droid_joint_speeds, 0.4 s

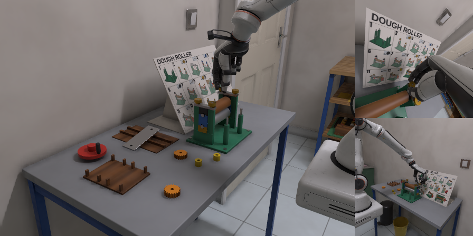R joints 8 -2 124 -50 39 55, 564 -132 167, 1 0 -100, 72 -70 1, 17, tips 21 48 177, 34 85 179, 9 88 178, -14 57 94, -30 56 85. Torso joints 483. Base. Camera 52 881 496, 54 -76 -38, -81 -58 1

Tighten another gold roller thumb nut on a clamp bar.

[-0.29, 0.42, -0.49, -0.47, 1.35, 1.07, 1.00, 0.007, 0.052, -0.023, -0.004, -0.028, -0.013, -0.002, -0.026, -0.013, 0.000, 0.000, -0.014, 0.002, 0.003, -0.013, 0.000, 0.000, 0.000, 0.000]
